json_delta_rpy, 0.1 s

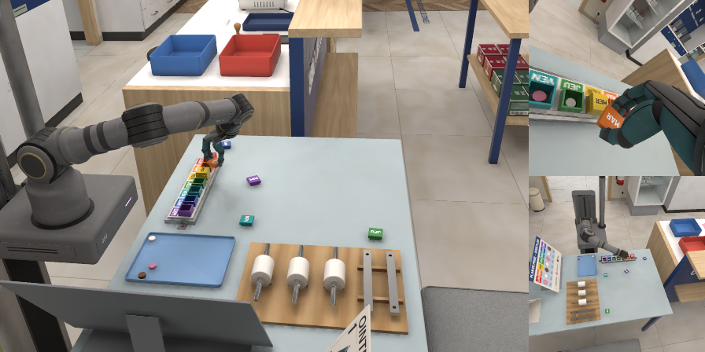R 364 322 918, 0 0 -100, -81 59 0, 28, tips 13 20 104, 19 60 105, 4 61 105. Base. Camera 749 -1008 1682, -15 84 -51, 99 15 -5

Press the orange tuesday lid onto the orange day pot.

{"arm": {"position": {"x": -6.0, "y": 7.6, "z": -0.3}, "rotation": {"roll": 0.0, "pitch": 0.1, "yaw": 7.5}, "grip": 0.17}}
